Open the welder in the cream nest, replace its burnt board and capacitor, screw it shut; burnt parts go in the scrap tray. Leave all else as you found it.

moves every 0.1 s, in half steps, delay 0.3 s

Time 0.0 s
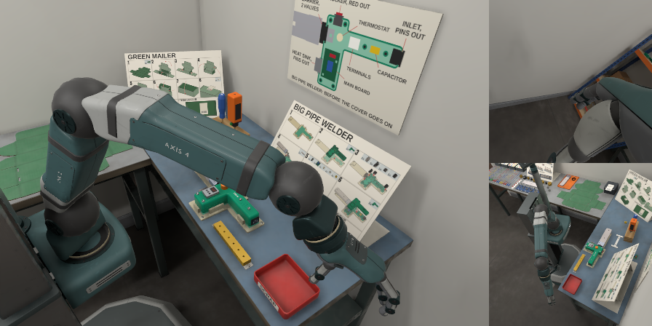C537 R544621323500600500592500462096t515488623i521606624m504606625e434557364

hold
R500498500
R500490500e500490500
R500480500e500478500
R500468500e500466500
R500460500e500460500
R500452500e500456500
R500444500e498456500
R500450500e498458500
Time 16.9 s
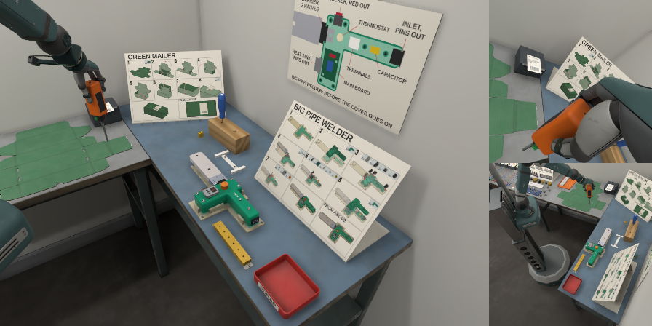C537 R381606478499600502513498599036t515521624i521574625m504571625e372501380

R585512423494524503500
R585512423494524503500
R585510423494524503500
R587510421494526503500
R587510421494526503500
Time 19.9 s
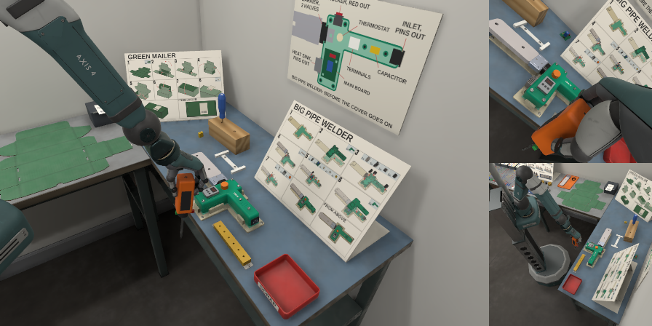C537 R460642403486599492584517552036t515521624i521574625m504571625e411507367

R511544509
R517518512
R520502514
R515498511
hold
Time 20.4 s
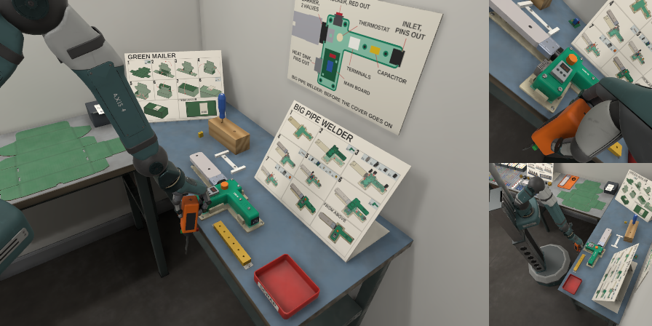C537 R462658405486599493584516552036t515521624i521574625m504571625e421518374

hold
R500496500502500498500
hold
hold
R483486490
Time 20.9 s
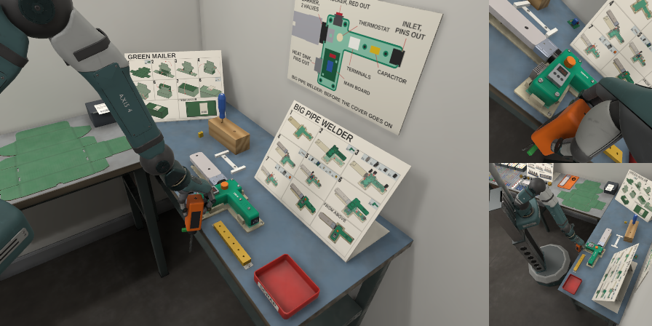C537 R464658406486599493584515552036t515520624i521574625m504570625e422520375

R468470479
R472444479
R487420487
R497404492
R499396494500502502500
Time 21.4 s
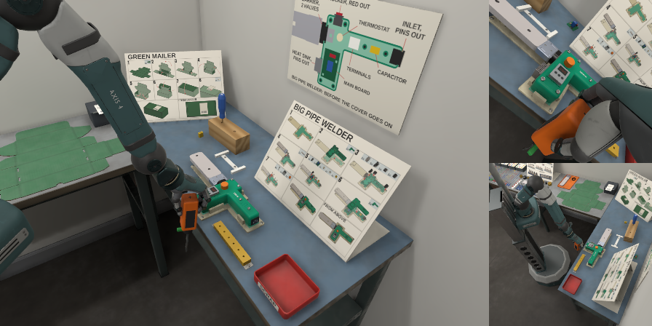C537 R460654404487599493584514552036t515520624i521574625m504570625e420517373

R500394496
R502394498
R509400509500498500500
R521408526502498498500
R537438551504494496500
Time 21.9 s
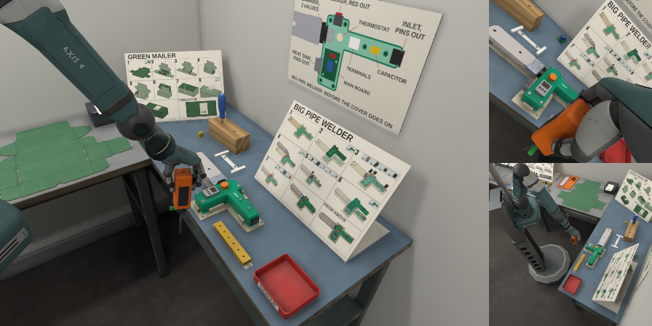C537 R460626402487599494585514551036t515521624i521574625m504570625e399499360

R550470573503492494500
R557490585505492493500
R559494589507492491500
R557496585507492491500
R557496587507492491500
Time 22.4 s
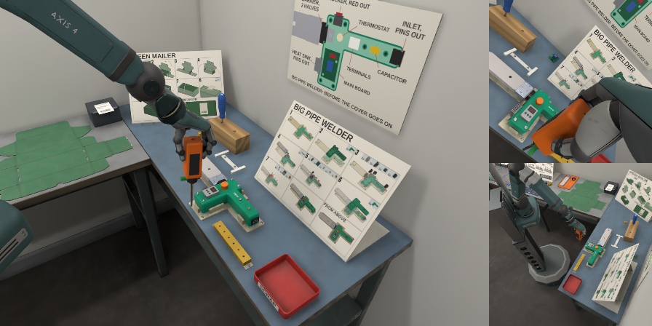C537 R468613414491599495583510555036t515521624i521574625m504570625e396498359

R557498585507494491500
R554498581507494491500
R545498570505494491500
R535498553505496493500
R519498528
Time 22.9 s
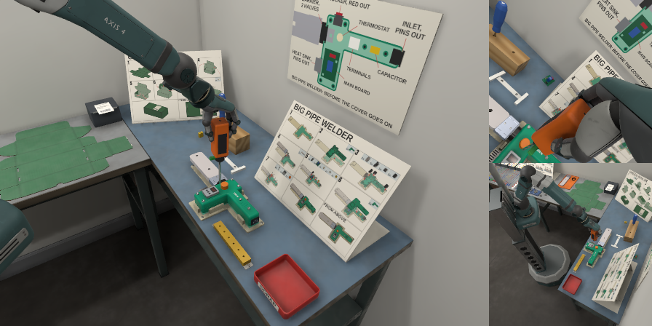C537 R484612436498600500580502561036t515521624i521574625m504570625e407506370

hold
hold
hold
R502510500
R502522500500502502500
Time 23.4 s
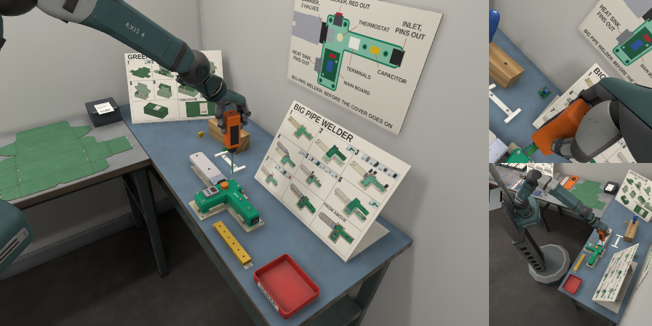C537 R490612445501600502578498562036t515520624i521574625m504570625e412512376

R502524500
R500516500
R500512498
R498512498
hold
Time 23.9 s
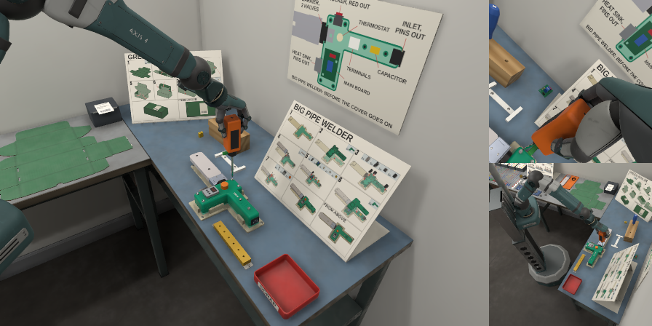C537 R490617445500600502579498562036t515521624i521574625m504570625e413514377

R500502500
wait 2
R498506500
R498510500
R498514498
R498516498
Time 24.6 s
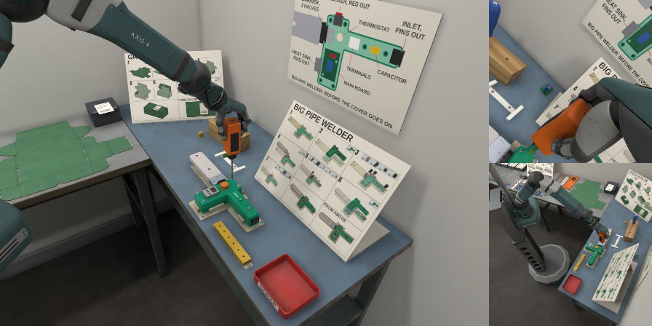C537 R490619445501600502579498562036t515521624i521574625m504570625e414515378

hold
R498514500498500502500
hold
hold
hold
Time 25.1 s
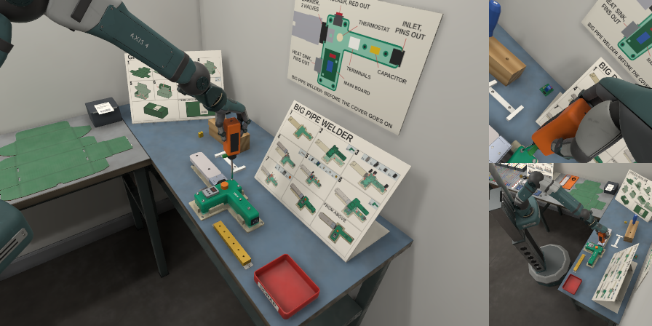C537 R490619445501600503579497562036t515521624i520574625m504570625e414515378

hold
hold
R500514500
hold
R498514498
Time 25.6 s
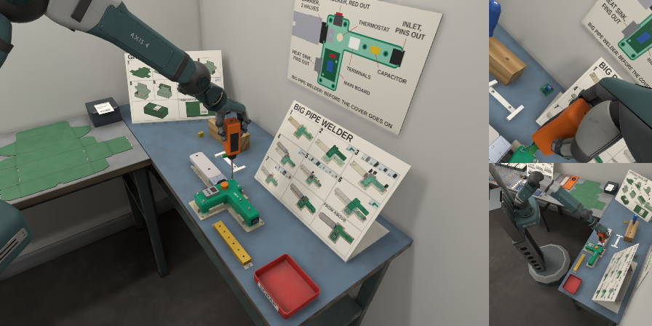C537 R490619445501600503579498562036t515521624i520574625m504570625e414515378

hold
R498514500
hold
R498514500
hold
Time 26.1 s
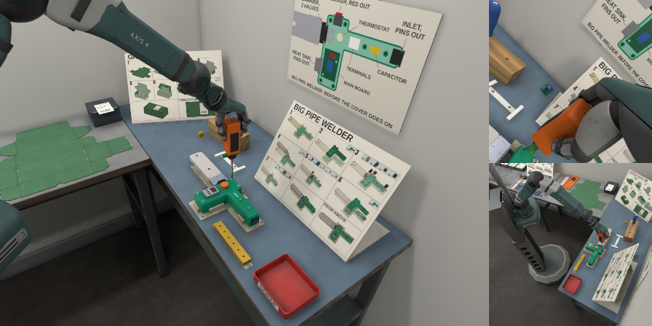C537 R490619445501600503579498562036t515521624i520574625m504570625e414515378

hold
R498514500
hold
hold
hold
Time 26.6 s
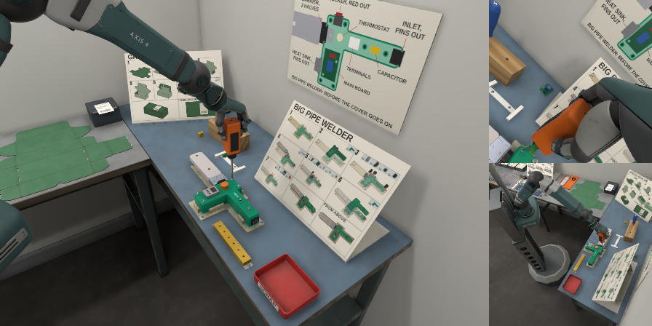C537 R490618445501600503579498562036t515521624i520574625m504570625e414515378

R498514500
hold
hold
hold
hold
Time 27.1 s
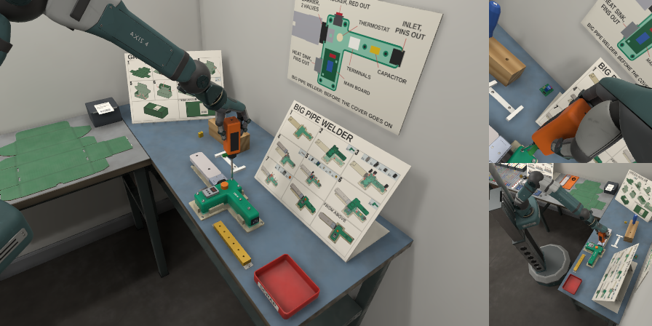C537 R490618445501600503579498562036t515521624i520574625m504570625e414515378

hold
R498514500
hold
hold
hold
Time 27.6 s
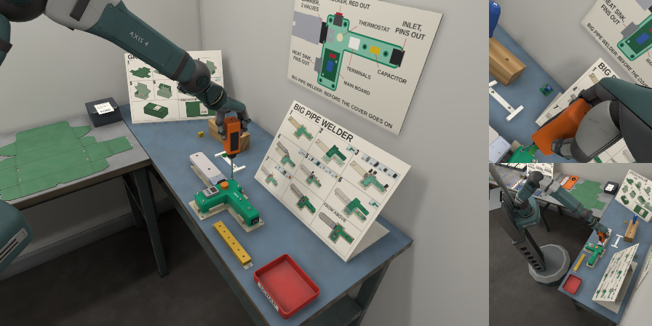C537 R490618445501600503579498562036t515521624i520574625m504570625e414515378

hold
hold
hold
hold
hold
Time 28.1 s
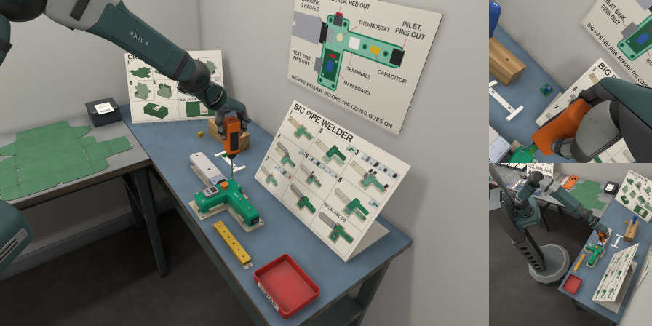C537 R490618445501600503579498562036t515521624i520574625m504570625e414515378

hold
hold
hold
hold
hold
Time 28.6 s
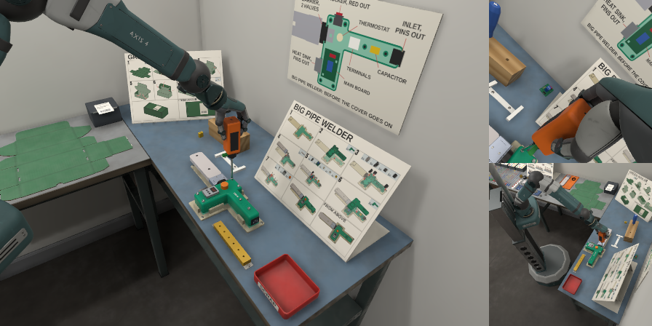C537 R490618445501600503579498562036t515521624i520574625m504570625e414515378

R500508500
R500500500
R500494500
R500490500
R498486498
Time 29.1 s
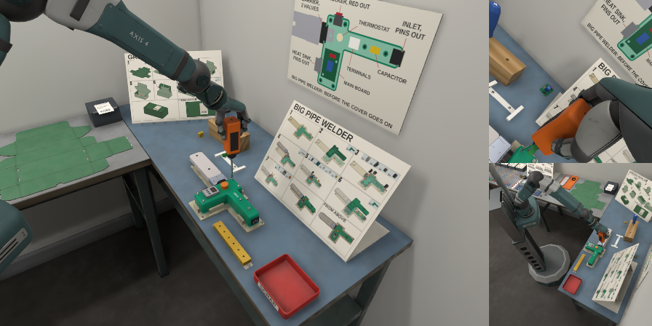C537 R490618445500600502579498562036t515521624i520574625m504570625e414515378

R493488495
hold
R498496498
hold
hold
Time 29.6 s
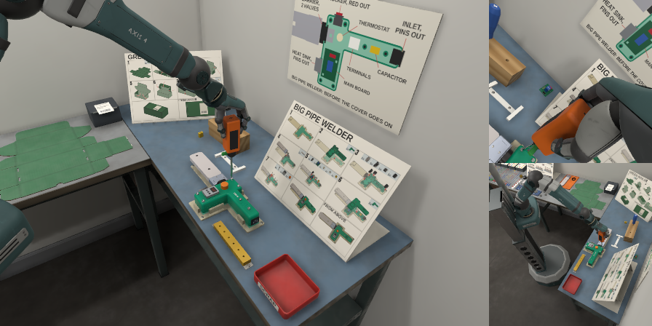C537 R489616445500600502579499562036t515520624i520574625m504570625e413514377

R509484489500502500500
R520474476502506498500
R529476465502508498500
R528490463502508498500
R520498478
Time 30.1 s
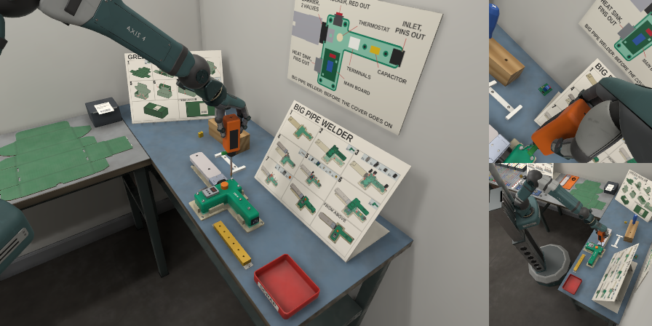C537 R490614443500600502579499561036t515520624i521574625m504570625e413513376

hold
R502498498
hold
R500498498
hold
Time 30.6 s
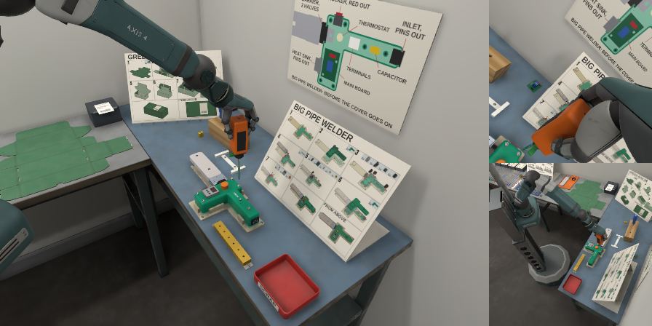C537 R495612438502600503582497557036t515520624i521574625m504570625e413512373

R500504500
R500516498498502502500
R502524498498502504500
R502520500
R500514500
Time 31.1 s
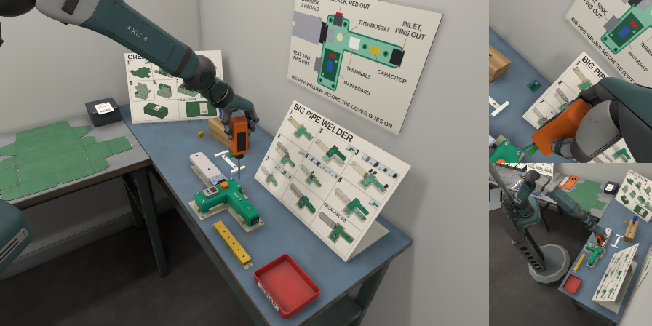C537 R495613437502600503582497557036t515520624i521574625m504570625e414512373

R498512498
R498510498
hold
hold
hold
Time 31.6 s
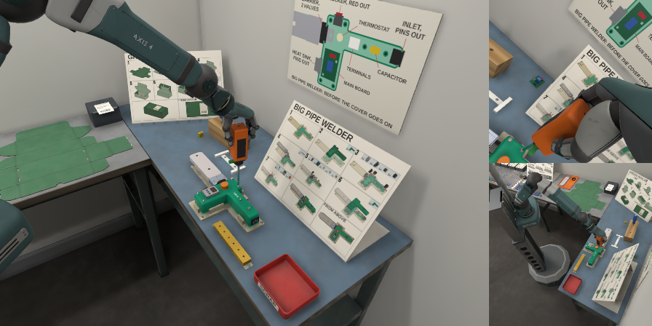C537 R495618437500600502582499557036t515520624i521574625m504570625e416514375

R500504500
R498510498
R498512498
R498514498
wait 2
R498514500
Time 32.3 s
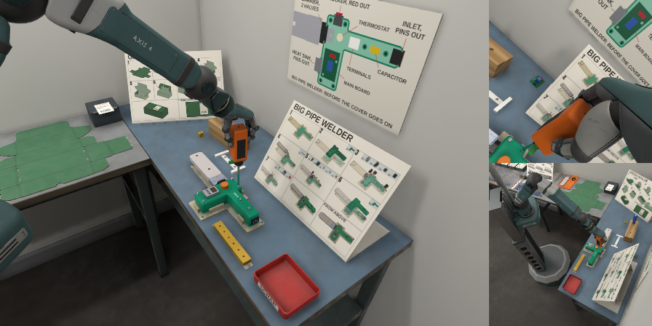C537 R495619437501600503582498557036t515521624i520574625m504570625e416515375

hold
hold
hold
R498514500
hold
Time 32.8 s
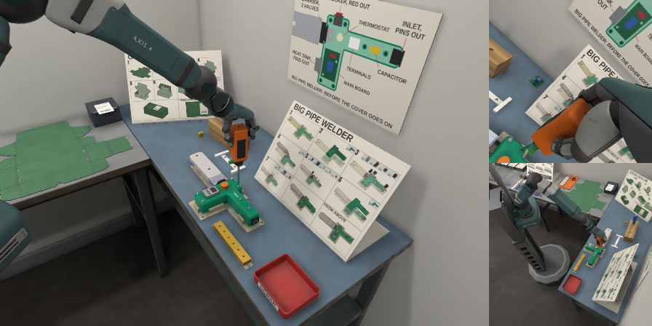C537 R495619437501600503582498557036t515521624i520574625m504570625e416515375

R498514500
hold
hold
R498514500
hold
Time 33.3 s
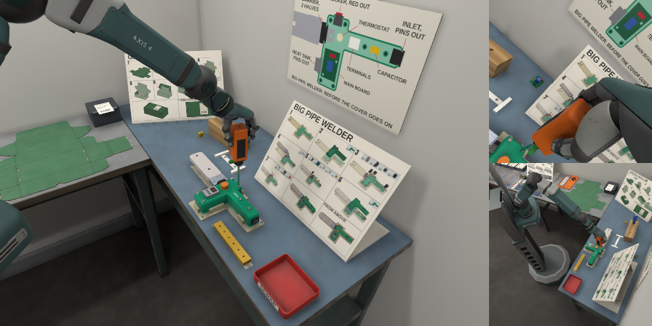C537 R495619437501600503582498557036t515521624i520574625m504570625e416515375

hold
hold
R498514500
hold
hold
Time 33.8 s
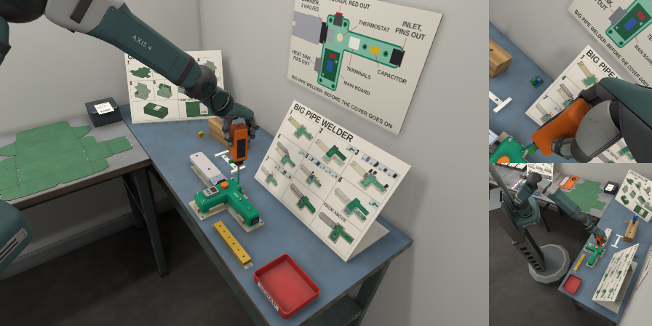C537 R495618437501600503582498557036t515521624i520574625m504570625e416515375

hold
hold
hold
R498514498
hold
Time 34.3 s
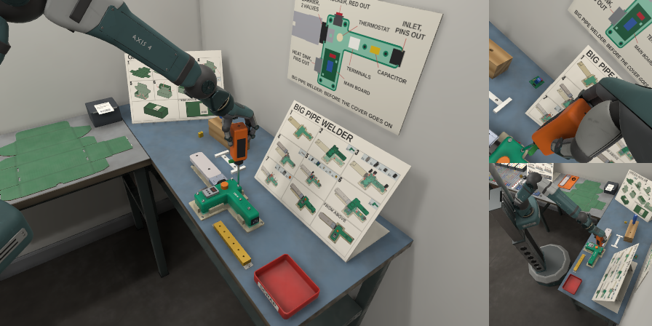C537 R495618437501600503582498557036t515521624i520574625m504570625e416514375

hold
hold
hold
hold
hold
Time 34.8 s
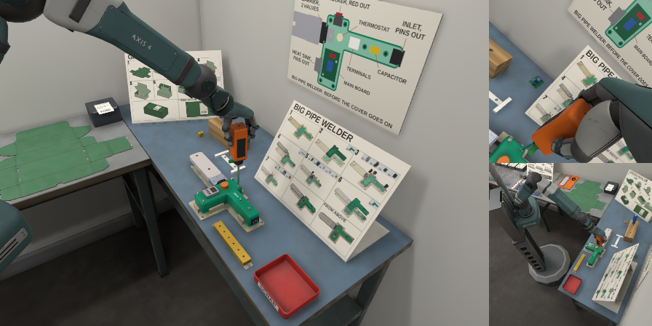C537 R495618437501600503582498557036t515521624i520574625m504570625e416514374

hold
hold
hold
hold
hold
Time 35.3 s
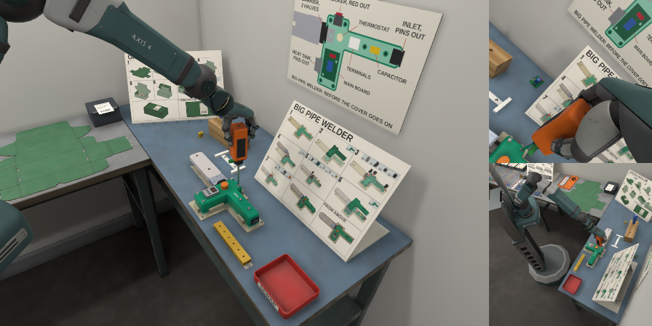C537 R495618437501600503582498557036t515521624i520574625m504570625e416514374

hold
hold
hold
hold
hold
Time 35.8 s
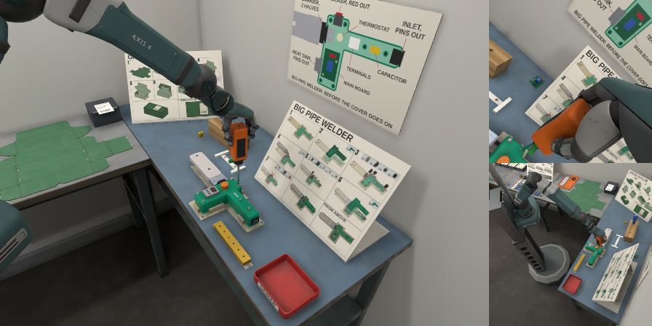C537 R495618437501600503582498557036t515521624i520574625m504570625e416514374

R500508502
R500500502
R500494502
R500490500
R496488496
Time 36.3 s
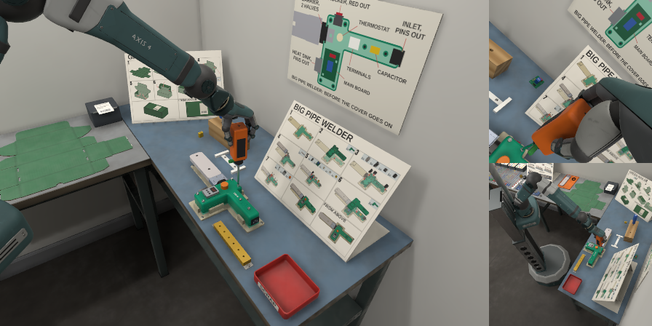C537 R495618437500600503582498557036t515521624i520574625m504570625e416514374

R493488495
hold
R498496498
hold
hold
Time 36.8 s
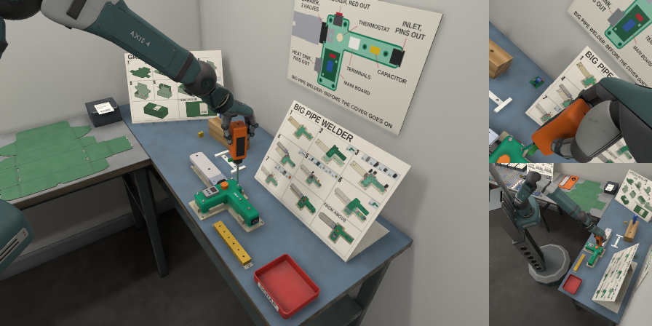C537 R495616437500600502582499557036t515521624i520574625m504570625e415513374

R501484490500502500500
R504474476500504500500
R508478455500508500500
R512490439500510500500
R512496440500510500500
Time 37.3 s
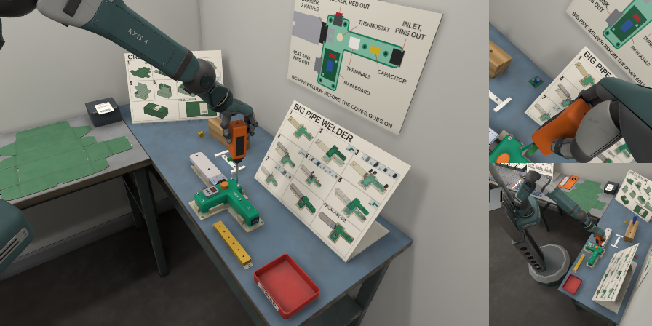C537 R495614435500600502583499556036t515521624i520574625m504570625e414512373

R509498453500508500500
R505498473
hold
hold
hold
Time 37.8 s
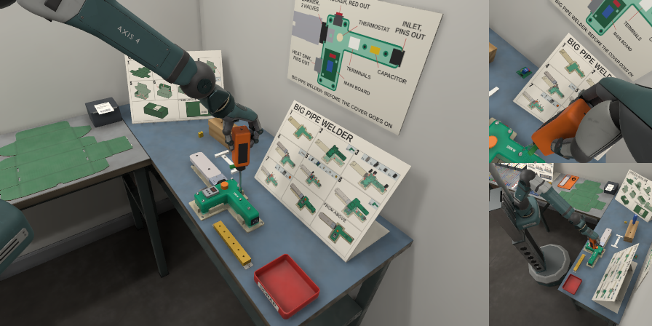C537 R497612422500600503587498549036t515521624i520574625m504570625e413508367

R498510498
R498522498502500498500
R498524498
R498518500
R498512500
